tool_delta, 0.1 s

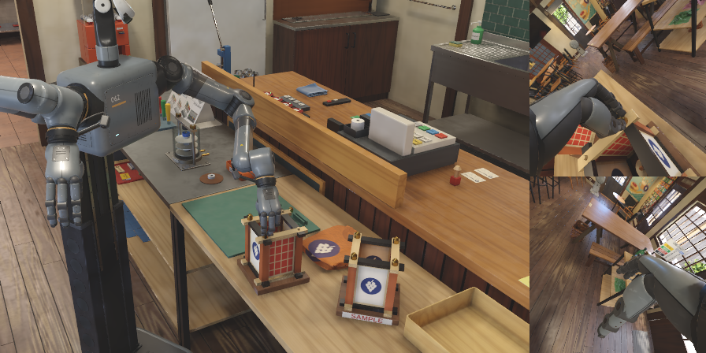R -396 594 1034, 0 100 0, 17 0 -99, 96, tips 17 -13 122, 29 106 123, 6 107 125, -18 107 121. L 17 922 1475, 0 100 0, -26 0 97, 5, tips 16 -35 124, 24 -54 124, 6 -58 126, -13 -40 63. Base. Camera 1149, 1 45 89, 100 -2 0

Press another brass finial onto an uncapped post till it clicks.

R501500500 L499501496500500500495t500494498i500501500m500508496r500500500 B500500500
